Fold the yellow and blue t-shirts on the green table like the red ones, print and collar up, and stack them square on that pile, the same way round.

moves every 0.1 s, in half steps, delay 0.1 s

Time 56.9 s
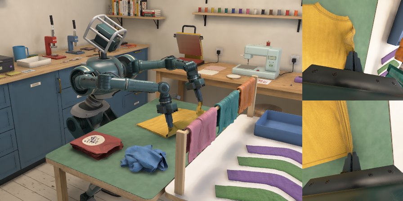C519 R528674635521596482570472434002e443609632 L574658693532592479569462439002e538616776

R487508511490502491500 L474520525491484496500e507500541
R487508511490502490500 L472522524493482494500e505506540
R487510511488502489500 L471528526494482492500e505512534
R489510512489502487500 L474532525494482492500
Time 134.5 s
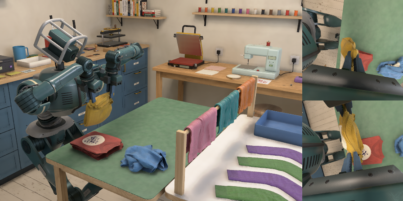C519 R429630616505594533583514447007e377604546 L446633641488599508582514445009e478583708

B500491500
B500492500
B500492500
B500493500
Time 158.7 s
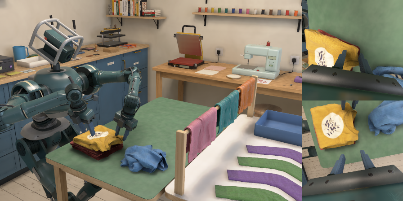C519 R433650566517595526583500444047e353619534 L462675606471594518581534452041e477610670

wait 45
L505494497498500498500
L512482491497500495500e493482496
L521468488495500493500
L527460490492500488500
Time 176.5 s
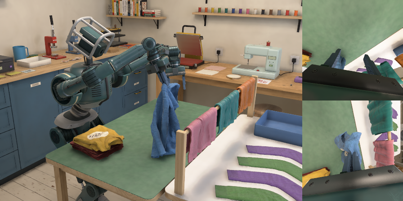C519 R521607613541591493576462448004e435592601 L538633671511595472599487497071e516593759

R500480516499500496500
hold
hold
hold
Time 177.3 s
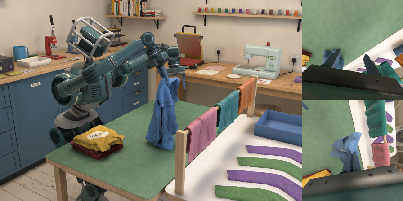C519 R522603616543590492575460448004e434590602 L539633671511595472599487497071e516592759

R500468500e498466500 L500470500e500466500
R500458500e500460500 L500458500e500458500
R500448500e501452504 L500448500e498452498
R500446500e501450506 L500444502e498454498
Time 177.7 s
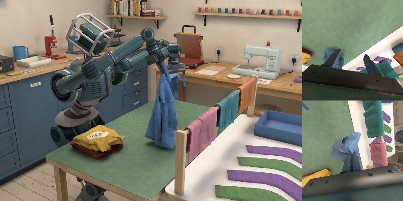C519 R521594616543590492575460448004e434581602 L539624671511595472599487497071e516583759

R500450500e501454504 L500450502e500456498
R500456500e500458500 L500458500e500458498
R500462500e498460498 L500464500e500460498
R500462500e498460498 L500462500e500460498
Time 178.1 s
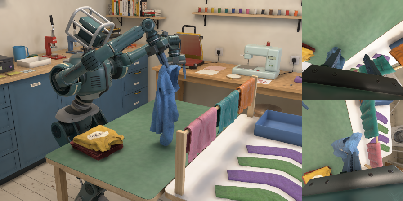C519 R521585616543590492575460448004e434572603 L538614671511595472599487497071e516574758

R500458500e500460498 L500460500e500458498
R500456500e500456500 L500456500e500456498
R500456500e500456500 L500458500e500458498
R500458500e500458500 L500458500e500458498
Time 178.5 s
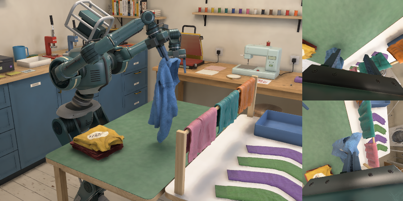C519 R521577616543590492575460448004e434563603 L539607671511595472599487497071e516565758

R500460500e500460498 L500460500e500458498
R500462500e498460498 L500462500e500458500
R500468500e497464493 L500470500e502462500
R500482500e497478493 L500482500e502476500
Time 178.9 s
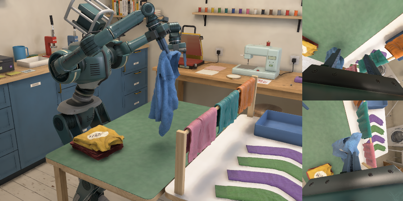C519 R521568616543590492575459448004e434555602 L539598671511595472599487497071e516557759

hold
hold
R500496500 L500496500
R500492500e500492500 L500492500e500494500
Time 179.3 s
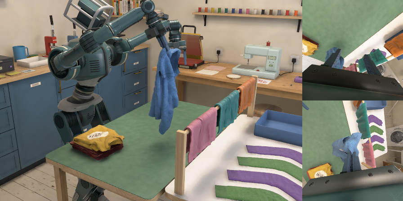C519 R521567616543590492575460448004e434554602 L539597671511595472599487497071e516556759

R500490500e500490500 L500492500e500490500
R500492500e500492498 L500492500e500490500
R500492500e500492500 L500492502e500492500
R500490500e500490500 L500490500e500490500
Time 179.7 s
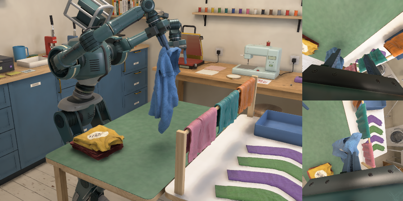C519 R521565616543590492575459448004e434552602 L539595671511595472599487497071e516554759

R500490500e500490500 L500490500e500490498
R500490500e500490500 L498490500e500490498
R500490500e500490500 L500490500e500490500
R500490500e500490500 L500490500e500490500
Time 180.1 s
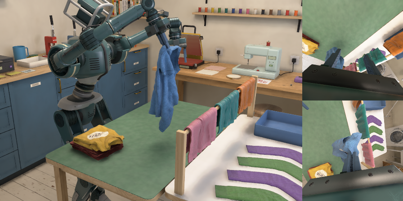C519 R521563616543590492575460448004e434550602 L538593671511595472599487497071e516552759

R500492500e500492500 L500492500e500492498
R500494500e500494500 L500494500e500494498
R500494500e500494500 L500496500
L500496500
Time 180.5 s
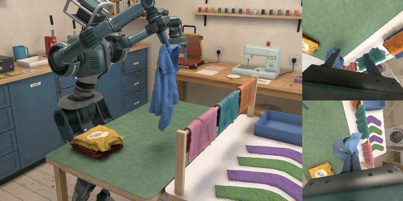C519 R521562616543590492575460448004e434548602 L539592671511595472599487497071e516550759

hold
R500498500
hold
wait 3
R497498503 L497506512495500503500
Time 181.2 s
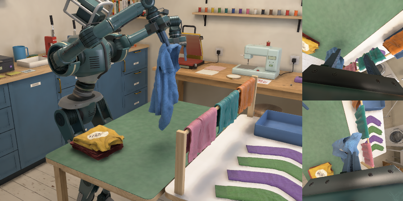C519 R521561616543590492575459448004e434548602 L539592671511595472599487497071e516550759

R492498506 L494512525489502504500
R489496512 L492516535485502505500
R487494511 L490518537482504506500
R487494511 L487520538480504508500
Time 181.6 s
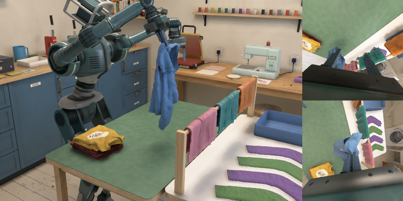C519 R520561618543590492575459448004e433548601 L537595677508592463599490496071e516556770

R485496511 L485522538477504509500
R485496513 L483522537475504509500
R485494513 L482522535473504508500
R485494513500502500500 L479522530473506508500
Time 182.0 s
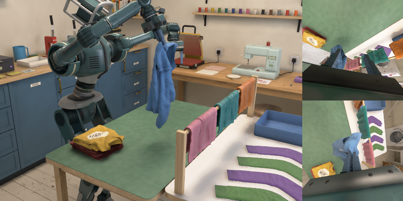C519 R516560621543590492575459448004e432547600 L533600685500583445600496495071e512566785

R483494511 L476520525473506510500
R484496509 L473520520469504509500
R486496507 L472518516468502507500
R486496507498500502500 L469518509466502505500
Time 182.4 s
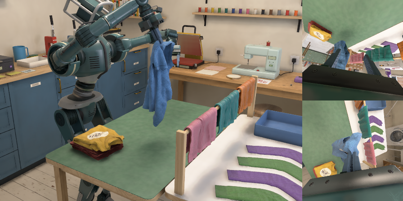C519 R513559623543590492575459447004e430546599 L528603689495571429600500492071e504576797

R486496507495502503500 L469514503467502503500
R487498505495502503500 L468514497467500503500
R489498504495500503500 L469512493469500503500
R491496502 L470510489470500504500
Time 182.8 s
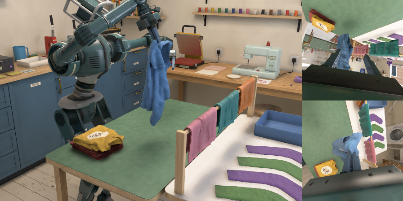C519 R510558624541590489575459448004e429545599 L521606688493551414600500492071e497583805

R491496502498502502500 L472508488473500502500
R491498502498502502500 L474506488477500501500
R493498503496500501500 L478504489483500502500
R496500501498500502500 L487504493489500502500
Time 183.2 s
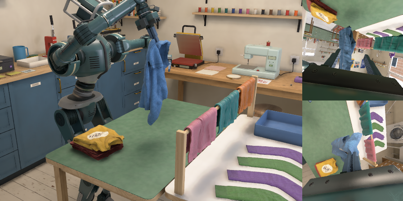C519 R509558624540591487575459449004e429544600 L516607686493536407600500492071e494585808

R500500500
hold
hold
hold
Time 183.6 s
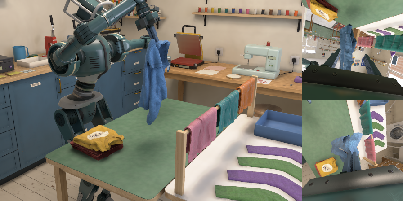C519 R509558624539591487576460449004e429544600 L515608685493534406600501492071e493585808

hold
hold
hold
hold
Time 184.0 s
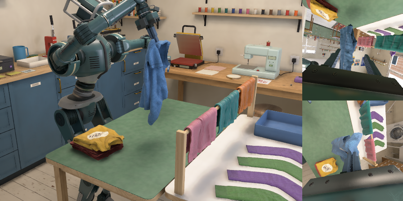C519 R509558624540591487576460449004e429544600 L515608685493534406600501492071e493585808

hold
hold
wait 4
R500498500498494500500 L502498498500502500500
R500500500494488501500 L503498497
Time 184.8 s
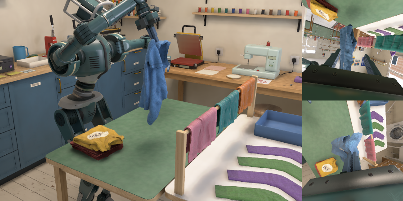C519 R509558624540591487577459451004e429544600 L515607685492534406600501492071e494585808

R500500500491484502500 L503498497500502500500
R500500500491482502500 L501500494500504500500
R500498500491480504500 L503500495
R500500500489476504500 L504498493500504500500
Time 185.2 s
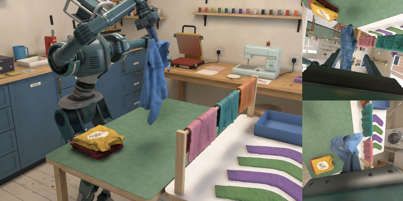C519 R509558624540591486583458463004e429544600 L516607684490534407599501490071e495584806

R500500500489474504500 L503498495498504500500
R500500500489474504500 L503498495498504500500
R500500500489472504500 L504498493500504500500
R500500500487470505500 L504498491500504500500
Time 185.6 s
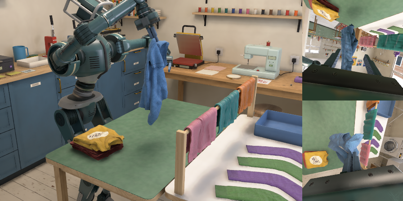C519 R509558624540591487589458483004e429545600 L517607683487534407599501487071e497584805

R500500500487470505500 L506498491500504500500
R500498500487470505500 L506498493500506500500
R500498500485468505500 L506498493498506500500
R500500500485468505500 L504498493
